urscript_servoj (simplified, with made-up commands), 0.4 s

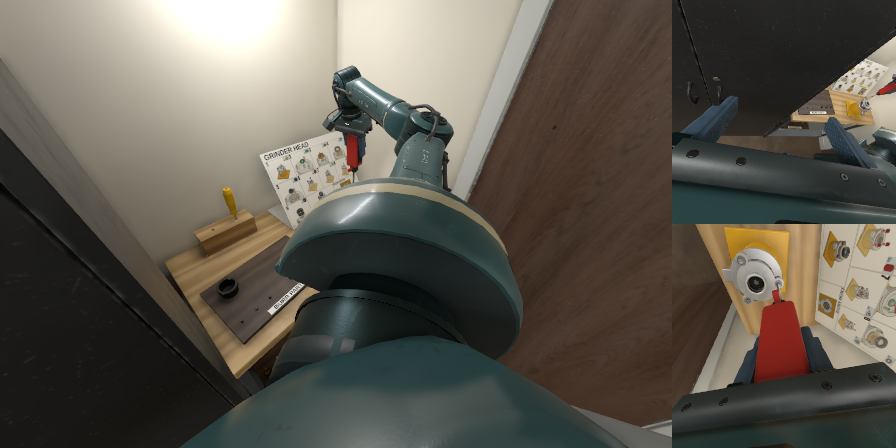R joints 70 98 -58 56 -111 96 -113, 212 -803 296, -10 -27 -96, 93 -36 0, 42. L joints 115 65 -41 121 -59 91 44, 294 185 587, 54 -59 -60, -60 -77 21, 110. Torso joints 487. Base. Head -73 39. Camera 54 -79 576, 23 -74 -63, -95 -30 0
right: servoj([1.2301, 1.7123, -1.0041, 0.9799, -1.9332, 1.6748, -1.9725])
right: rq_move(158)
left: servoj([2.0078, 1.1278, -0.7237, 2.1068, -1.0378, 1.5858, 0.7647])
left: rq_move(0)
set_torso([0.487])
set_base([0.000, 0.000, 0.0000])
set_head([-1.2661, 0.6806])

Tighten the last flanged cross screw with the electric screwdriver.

right: servoj([1.2324, 1.7165, -0.9762, 0.9832, -1.9385, 1.6916, -2.0320])
right: rq_move(181)
left: servoj([2.0068, 1.1314, -0.7221, 2.1060, -1.0355, 1.5860, 0.7617])
